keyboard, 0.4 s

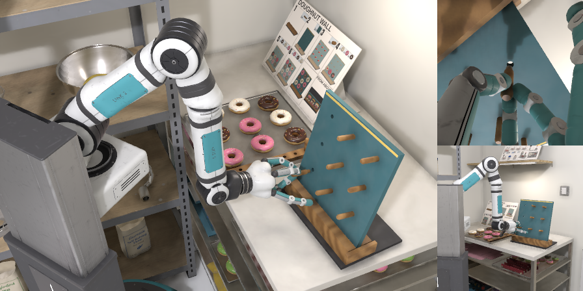R 174 1013 1030, 87 23 42, 21 -97 10, 6, tips 0 -12 145, 89 -29 145, 5 7 146, -8 10 146, -89 -29 145. Base. Camera 1146, -2 66 75, 100 3 0

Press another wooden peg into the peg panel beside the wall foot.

> d7 f1 w9 k1 e3 l1 z13
